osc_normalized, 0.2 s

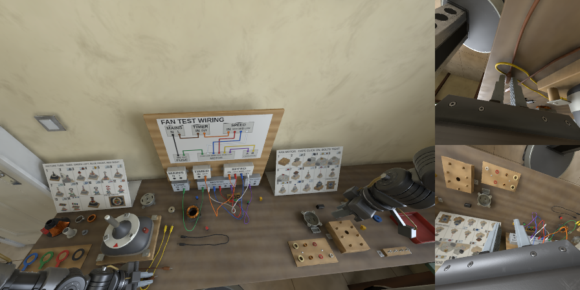R 325 -448 352, 17 11 -98, -48 88 1, 28. L 237 280 22, 11 -53 -84, 98 21 0, 13. Base. Camera 134 -6 864, 74 -6 -67, -7 -100 0

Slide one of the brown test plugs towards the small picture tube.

[0.000, 0.000, 0.000, 0.000, 0.000, 0.000, 0.48, -0.035, 0.019, 0.082, 0.077, 0.008, -0.055, 0.53, 0.000, 0.000, 0.000]
